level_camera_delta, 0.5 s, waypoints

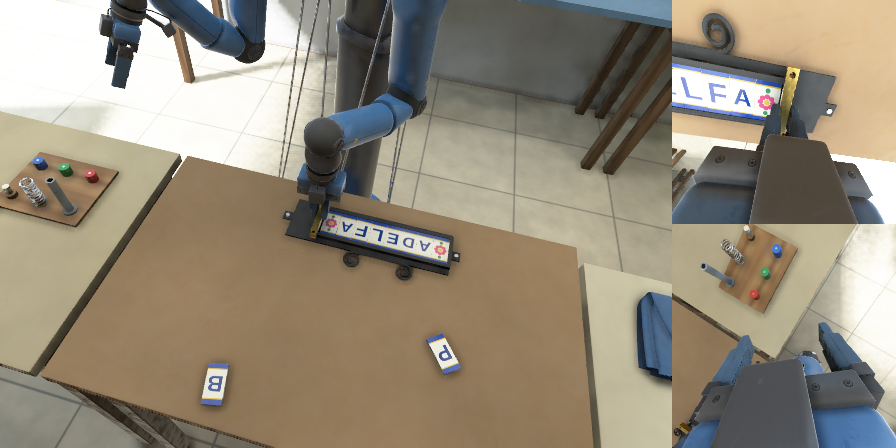R -469 628 891, -39 88 -27, -43 8 90, 94. L 10 794 635, 0 100 0, -97 0 25, 13. Base. Camera 843, 5 80 60, 100 -6 0

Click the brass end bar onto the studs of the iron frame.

R500500500 L499505502500501500493 B500500500
